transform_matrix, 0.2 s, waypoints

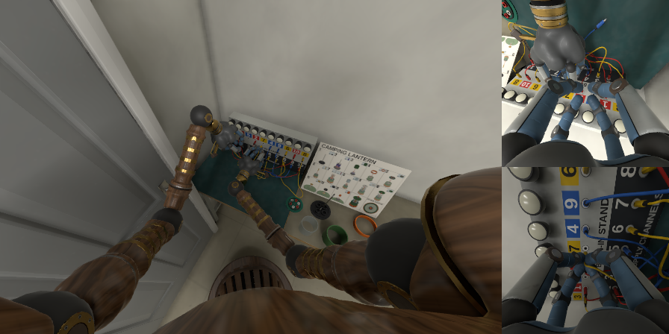R 740 -179 160, 81 -59 0, 42 57 -71, 0, tips 0 -12 175, 10 0 174, 1 8 173, -9 1 174. L 715 -50 254, 21 -45 -87, -16 86 -48, 20, tips 0 20 179, 19 0 179, 0 -20 179, -19 0 179. Base. Head -10 54. Camera 108 -13 905, 57 -11 -81, -18 -98 0
right matrix: -0.418 0.419 0.806 0.740 -0.572 0.568 -0.592 -0.179 -0.706 -0.709 0.002 0.160; gripper: 0.000; thumb: 0.000 -0.012 0.175; index: 0.010 0.000 0.174; middle: 0.001 0.008 0.173; ring: -0.009 0.001 0.174
left matrix: -0.965 -0.158 0.210 0.715 -0.238 0.863 -0.447 -0.050 -0.111 -0.481 -0.870 0.254; gripper: 0.020; thumb: 0.000 0.020 0.179; index: 0.019 0.000 0.179; middle: 0.000 -0.020 0.179; ring: -0.019 0.000 0.179
base: 0.000 0.000 0.000
head: -0.183 0.948

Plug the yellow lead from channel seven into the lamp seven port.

right matrix: -0.417 0.409 0.812 0.744 -0.579 0.569 -0.584 -0.183 -0.701 -0.714 -0.001 0.160; thumb: 0.000 0.012 0.156; index: -0.025 0.000 0.144; middle: 0.000 -0.025 0.145; ring: 0.025 0.000 0.144
left matrix: -0.965 -0.158 0.210 0.715 -0.238 0.862 -0.447 -0.051 -0.110 -0.481 -0.870 0.254; index: 0.020 0.000 0.179
base: 0.000 0.000 -0.001
head: -0.182 0.947
